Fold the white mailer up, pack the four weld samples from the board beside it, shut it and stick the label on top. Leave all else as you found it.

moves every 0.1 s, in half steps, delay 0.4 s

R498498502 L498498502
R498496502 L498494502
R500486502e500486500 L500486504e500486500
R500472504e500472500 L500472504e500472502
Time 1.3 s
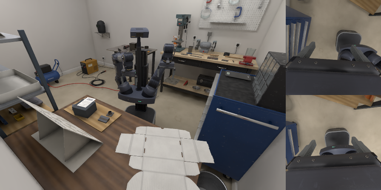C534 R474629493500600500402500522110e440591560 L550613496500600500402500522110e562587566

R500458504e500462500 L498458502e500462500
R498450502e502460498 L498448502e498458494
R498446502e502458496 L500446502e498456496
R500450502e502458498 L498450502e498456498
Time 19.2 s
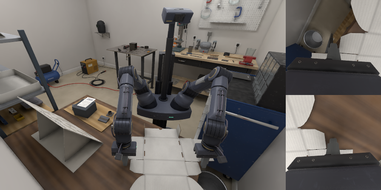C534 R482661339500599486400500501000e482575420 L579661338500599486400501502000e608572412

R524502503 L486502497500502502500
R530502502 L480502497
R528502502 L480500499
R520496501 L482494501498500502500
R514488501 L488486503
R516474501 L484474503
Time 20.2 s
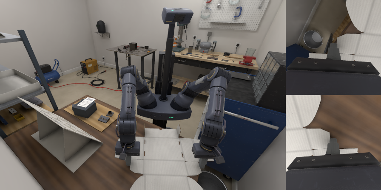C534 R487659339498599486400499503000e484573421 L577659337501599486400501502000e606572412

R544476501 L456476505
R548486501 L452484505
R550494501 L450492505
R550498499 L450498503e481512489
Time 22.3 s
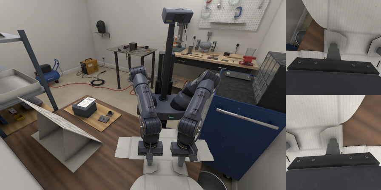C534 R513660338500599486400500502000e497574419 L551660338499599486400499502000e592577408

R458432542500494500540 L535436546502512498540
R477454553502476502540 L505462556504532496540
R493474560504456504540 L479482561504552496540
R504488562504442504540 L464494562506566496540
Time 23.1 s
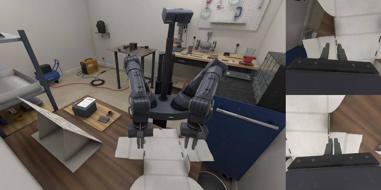C534 R501639350501599487401499485011e487562433 L560639350498599488403501525030e604564420

R510494563506436504500 L460496564508570496500e502504496
R508496565506434504500 L460498566506570496500
R508496565504436504500 L462500564506568496500
R508496565504436504500 L462510566506566496500
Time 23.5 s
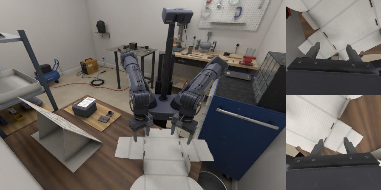C534 R502638363502600491419497442069e482557441 L551639363496600494429501570088e605562423

R510498565506436504500 L462526564506560496500
R509508559506444504500 L471556552504538498500
R505520546504458502500 L480580537502516500500
R504532532502476502500 L488580527502506500500
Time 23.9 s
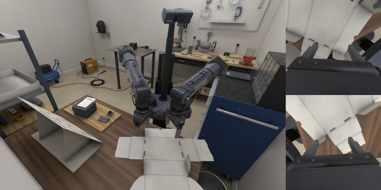C534 R504638376502600496455497411090e478554449 L543638376498600501472499596092e605562423

R503538518 L491558518
R502526508500498500500 L495530510
hold
L502498502
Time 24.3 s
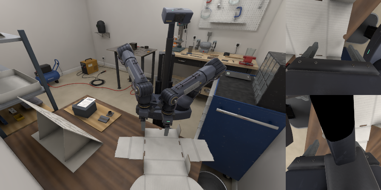C534 R506640388500600499494499400090e475553455 L536650387500600504502496600092e601564420

hold
hold
hold
hold
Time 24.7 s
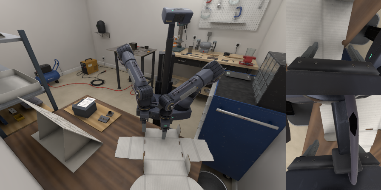C534 R506645390500600500498500400090e475553455 L535658389500600505503495600092e599566418

L502500500
hold
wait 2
R502520502 L500506504
R502542500 L500512504
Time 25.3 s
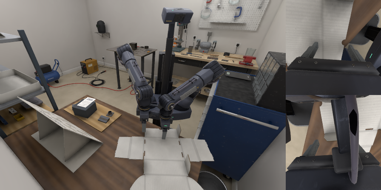C534 R506645390500600500498500400090e475553455 L535658389500600505503495600092e599566418

R500550494 L502516502
R501542490 L502514502
R501524486 L502514502
R499504482 L500516502
R499490482 L500522504
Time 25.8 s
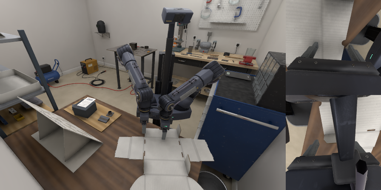C534 R506649390500600500498500400090e475554452 L535659389500600505503495600092e599567417

R501480482 L502526504
R501472478 L502526504
R500468472498500500493
R500468468
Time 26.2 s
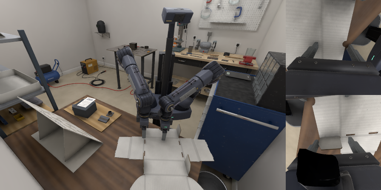C534 R506655387500600500498500400090e476556447 L535661389500600502503498600092e598567417

R500468468498500500486
R500472464
R498476460498500500479
R499482454
